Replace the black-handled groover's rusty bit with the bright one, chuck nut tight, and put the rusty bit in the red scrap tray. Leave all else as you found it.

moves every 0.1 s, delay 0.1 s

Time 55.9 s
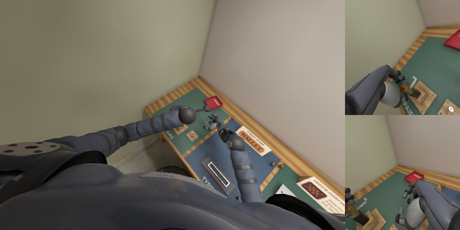C559 R550654329437568537550500587011t517528607i518566608m506543574r490540566l478539560e575628210 L512647335501600500530500405018t516471624i524438625m506438625r490457556l478458551e443619294 E512560

Lt500493498i500503499m500503499
L500501500500501500500t500499500i500501500m500501500
L500502500500505500500t500501500i500499500m500499500
L500501500500513501500t500502500i500497500m500497500
L500500500500524500500t500503500i500496500m500496500e475492509
L499500500500538500500t500506500i500493500m500492500r500501501l500501501
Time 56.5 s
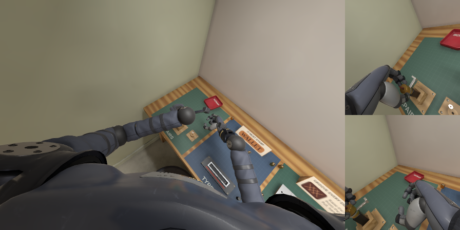C559 R550654329437568537550500587011t517528607i518566608m506543574r490540566l478539560e575628210 L512648335500600500521500402021t515473624i524436625m506437626r490457556l478458551e440619295 E512560

L499500500499549500500t500504500r500501502l500501504
L499500500499554500500r500502506l500501503e450469517
L499500499500555499500m501499500r500501504l501501506
L500499499500553499500r500503504
L501499499499551499500r500502503l501501504
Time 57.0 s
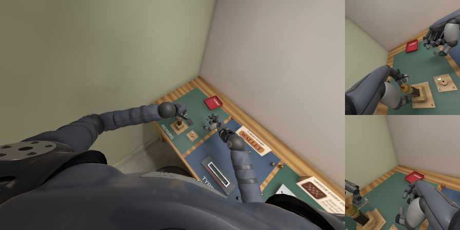C559 R550654329437568537550500587011t517528607i518566608m506543574r490540566l478539560e576628210 L512648335499600500438500422033t515477624i524430626m506429626r490459561l478460555e417606303 E512560

L500500500499547499500r500501503l500500502e488461526
L499500501499543499500l500500501
L499499502499542500500l500500501
L500499501499542500500r500499501
L501499501499542499500r500499501
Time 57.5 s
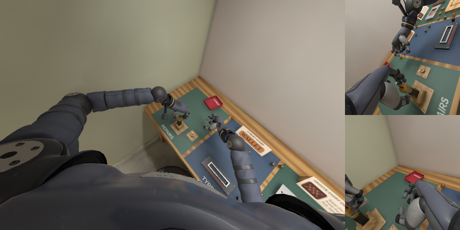C559 R550654329437568537550500587011t517528607i518566608m506543574r490540566l478539560e575628210 L512648335499600500400499498033t515477624i524430626m507429626r490461564l479461559e413588315 E512560

L501500500500547499500r500499501
L501499500500551499500r500500501
L501499500499544500500
L501499500500533500500
L500500499500518500500
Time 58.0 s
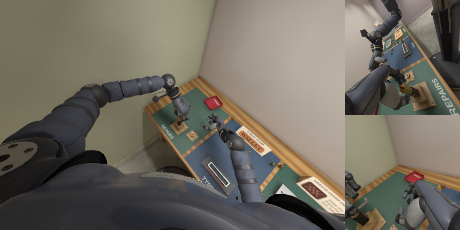C559 R550654329437568537550500587011t517528607i518566608m506543574r490540566l478539560e575628210 L512648335500600500432500574033t515477624i524430626m507429626r491460565l479461560e428586322 E512560

L499500500500506500500
hold
hold
Lt500496500i500505500m500505500
Lt500495500i500506500m500506500
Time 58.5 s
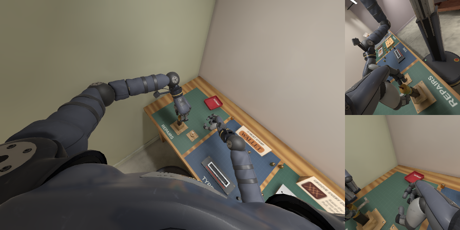C559 R550654329437568537550500587011t517528607i518566608m506543574r490540566l478539560e576628210 L512648335500600500445501584033t515477624i524430626m507429626r491460566l479461560e433586324 E512560

Lt500495500m500506500
Lt500496500i500506500m500506500
Lt500496500i500506500m500506500
L500500500500499500500t499496500i500506500m500502499
Lt499500500i500506500
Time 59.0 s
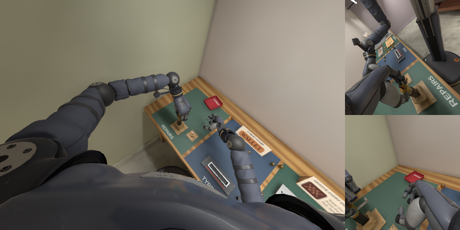C559 R550654329437568537550500587011t517528607i518566608m506543574r490540566l478539560e575628210 L512648335500600500445500584020t516472625i524438626m507437626r491460566l479461560e433586324 E512560

L500500500500497500500t500495499i499502499m499504498
L500500500500489500500t501489497i499504498m499508498r499499498l500500498
L499501500500479500500t502486496i498504498r500500497l501500497
L499500500500465500500e469501491
L499500500500453500500t501486496i499506498m500507497r500500497l501499497
